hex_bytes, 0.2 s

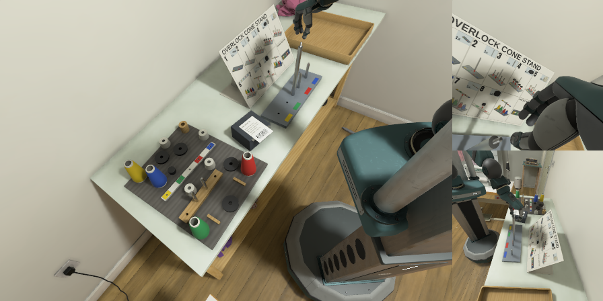R 219 537 847, 0 100 0, -38 0 93, 21, tips 15 28 124, 21 65 126, 4 65 125. Base. Camera 1636, -10 83 54, 99 11 0

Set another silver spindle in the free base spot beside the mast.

9B970E6EB7F37FD742C59800800800800800800800800800800800800
